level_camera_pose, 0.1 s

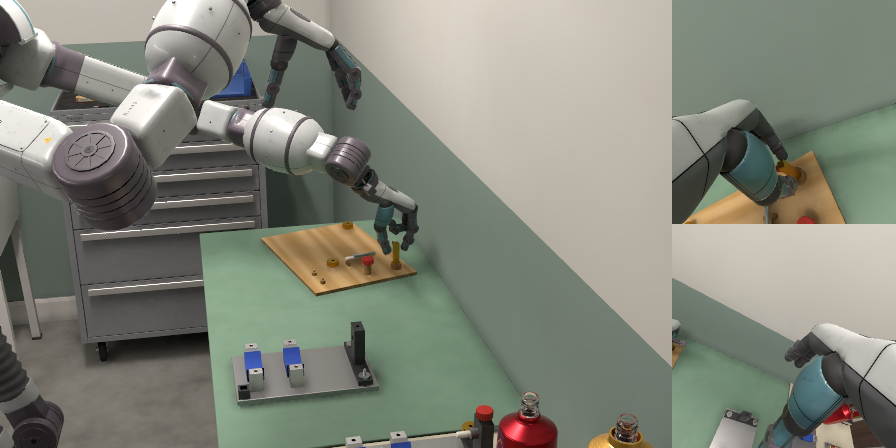R -52 369 1521, 0 100 0, 100 0 3, 119, tips 21 -14 152, 30 130 154, 6 130 155. L 128 824 1926, -1 100 2, -89 0 -46, 13, tips 22 -34 153, 23 -82 155, 9 -54 93. Camera 892, -1 37 93, 100 2 0
R487592630500600500600500503119t500500500i500500500m500500500 L532706732499600502411500454013t500500500i500500500m500500500

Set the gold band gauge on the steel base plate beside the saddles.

L532706732499600502411500454006t500496500i500504500m499500500
